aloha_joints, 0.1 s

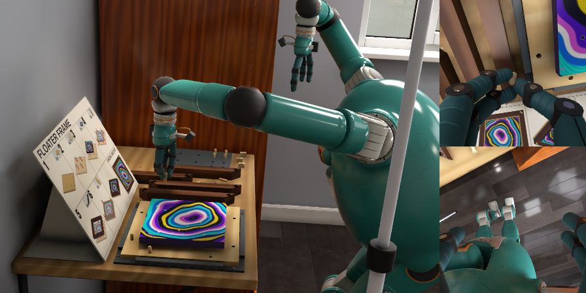R joints 146 83 -69 129 -42 101 5, 281 -177 284, 0 0 -100, -17 -99 0, 113, tips 0 -65 145, 12 64 147, -12 65 146. L joints 124 64 -98 81 -71 81 127, 587 231 93, 0 -1 -100, 5 100 -1, 0, tips 0 9 145, 12 -8 147, -12 -2 145. Torso joints 402. Base. Camera 123 1587 736, 21 -91 -36, -97 -24 5
[2.170, 1.124, -1.702, 1.422, -1.233, 1.415, 2.220, 0.00, 0.000, 0.009, 0.145, 0.012, -0.008, 0.147, -0.012, -0.002, 0.145, 2.552, 1.451, -1.209, 2.258, -0.728, 1.762, 0.088, 0.89, 0.000, -0.065, 0.145, 0.012, 0.064, 0.147, -0.012, 0.065, 0.146, 0.402, 0.000, 0.000, 0.000]

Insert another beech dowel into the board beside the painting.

[2.139, 1.166, -1.725, 1.310, -1.233, 1.423, 2.313, 0.00, 0.000, 0.003, 0.142, 0.012, 0.001, 0.143, -0.012, -0.001, 0.144, 2.551, 1.451, -1.210, 2.259, -0.728, 1.762, 0.088, 0.89, 0.000, -0.065, 0.145, 0.012, 0.064, 0.147, -0.012, 0.065, 0.146, 0.402, 0.000, 0.000, 0.000]
